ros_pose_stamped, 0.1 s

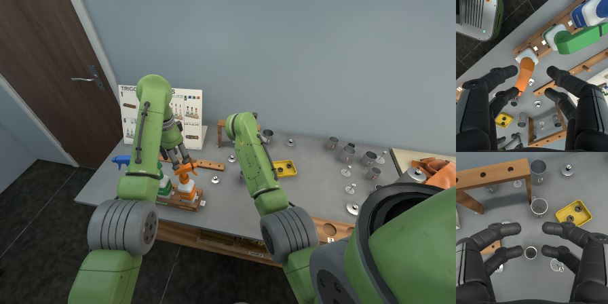R 622 -339 201, 41 -40 -82, -70 -71 0, 25, tips 18 -21 131, 18 21 131, -18 21 131, -18 -21 131. L 590 -33 276, 0 0 -100, 94 33 0, 40, tips 19 28 147, 18 -28 147, -18 -28 147, -18 28 146. Base. Head -22 48. Camera 108 -31 808, 62 -25 -74, -37 -93 0
right_pose: {position: {x: 0.6215, y: -0.3387, z: 0.2006}, orientation: {x: 0.883, y: -0.360, z: 0.278, w: 0.115}}
right_gripper: {position: 0.0255}
right_thumb: {thumb_x: 0.0184, thumb_y: -0.0207, thumb_z: 0.1306}
right_index: {index_x: 0.0184, index_y: 0.0207, index_z: 0.1307}
right_middle: {middle_x: -0.0184, middle_y: 0.0207, middle_z: 0.1308}
right_ring: {ring_x: -0.0184, ring_y: -0.0209, ring_z: 0.1307}
left_pose: {position: {x: 0.5896, y: -0.0327, z: 0.2764}, orientation: {x: 0.580, y: 0.815, z: 0.000, w: 0.001}}
left_gripper: {position: 0.0401}
left_thumb: {thumb_x: 0.0187, thumb_y: 0.0281, thumb_z: 0.1469}
left_index: {index_x: 0.0184, index_y: -0.0281, index_z: 0.1467}
left_middle: {middle_x: -0.0184, middle_y: -0.0279, middle_z: 0.1468}
left_ring: {ring_x: -0.0184, ring_y: 0.0281, ring_z: 0.1464}
base: {forward: 0.0000, left: 0.0000, turn_left: 0.000}
head: {pan: -0.382, tilt: 0.835}

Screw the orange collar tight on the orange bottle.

right_pose: {position: {x: 0.6217, y: -0.3386, z: 0.2006}, orientation: {x: 0.883, y: -0.360, z: 0.278, w: 0.115}}
right_thumb: {thumb_x: 0.0184, thumb_y: -0.0210, thumb_z: 0.1306}
right_index: {index_x: 0.0184, index_y: 0.0208, index_z: 0.1306}
right_middle: {middle_x: -0.0184, middle_y: 0.0211, middle_z: 0.1308}
right_ring: {ring_x: -0.0184, ring_y: -0.0210, ring_z: 0.1309}
left_pose: {position: {x: 0.5819, y: -0.0431, z: 0.2625}, orientation: {x: 0.703, y: 0.711, z: 0.000, w: 0.001}}
left_index: {index_x: 0.0184, index_y: -0.0280, index_z: 0.1468}
left_middle: {middle_x: -0.0184, middle_y: -0.0278, middle_z: 0.1468}
left_ring: {ring_x: -0.0184, ring_y: 0.0287, ring_z: 0.1469}
base: {forward: 0.0001, left: 0.0000, turn_left: 0.000}
